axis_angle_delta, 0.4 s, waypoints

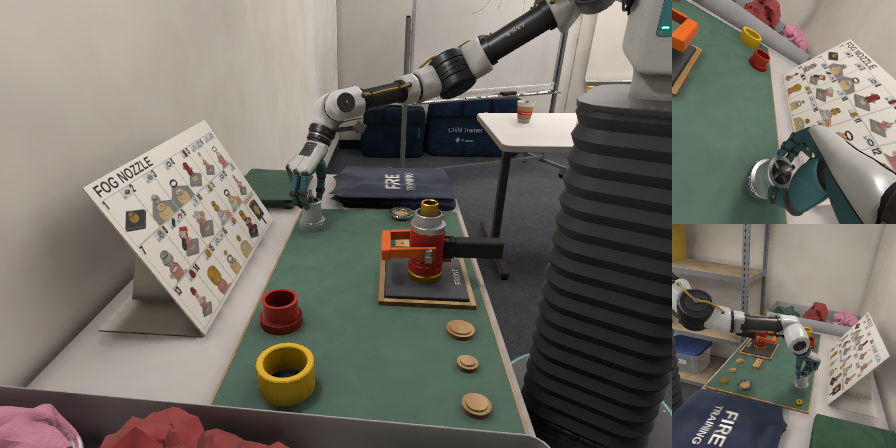R 426 -638 86, 0 1 -100, 100 0 0, 40, tips 15 19 124, 24 74 125, 6 74 125, -10 41 57, -21 40 52. Base. Camera 1201 31 490, -72 -55 -42, -60 80 -2

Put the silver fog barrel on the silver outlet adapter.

position: 1.2 3.4 5.0; rotation: 0.00 0.00 1.00 11.1; gripper: 2.6; thumb: 0.1 2.3 -0.6; index: -0.2 -1.3 -0.3; middle: 0.0 -1.2 -0.4; ring: 0.0 0.1 -0.1; little: 0.0 0.2 -0.2
base: 0.0 -0.1 0.0
